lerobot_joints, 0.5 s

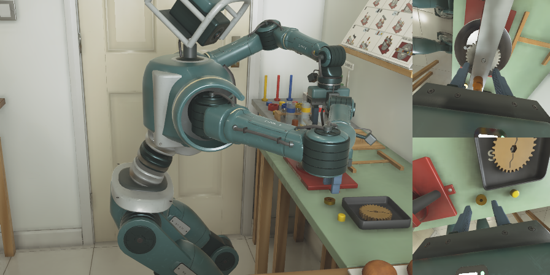R joints 89 59 -87 123 -89 91 -113, 377 -220 57, 0 1 -100, -4 -100 -1, 46. L joints 116 8 -103 87 -64 83 -17, 428 -34 154, 0 -1 -100, 100 -4 0, 52. Torso joints 263. Base. Camera -144 -1285 579, 16 93 -33, 99 -17 1
{"right_j1.pos": 89.1, "right_j2.pos": 58.6, "right_j3.pos": -87.5, "right_j4.pos": 122.8, "right_j5.pos": -89.2, "right_j6.pos": 91.3, "right_j7.pos": -113.2, "right_grip.pos": 42, "left_j1.pos": 115.5, "left_j2.pos": 7.8, "left_j3.pos": -102.5, "left_j4.pos": 86.8, "left_j5.pos": -63.8, "left_j6.pos": 82.9, "left_j7.pos": -17.5, "left_grip.pos": 48, "t1.pos": 263.3, "forward.pos": 0.0, "left.pos": 0.0, "turn_left.pos": 0.0}

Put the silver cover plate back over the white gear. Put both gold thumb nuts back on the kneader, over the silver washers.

{"right_j1.pos": 89.0, "right_j2.pos": 58.6, "right_j3.pos": -87.5, "right_j4.pos": 122.8, "right_j5.pos": -89.3, "right_j6.pos": 91.2, "right_j7.pos": -113.2, "right_grip.pos": 42, "left_j1.pos": 120.2, "left_j2.pos": 16.3, "left_j3.pos": -102.5, "left_j4.pos": 91.2, "left_j5.pos": -61.0, "left_j6.pos": 86.7, "left_j7.pos": -14.7, "left_grip.pos": 48, "t1.pos": 264.1, "forward.pos": -0.1, "left.pos": 0.0, "turn_left.pos": 0.0}
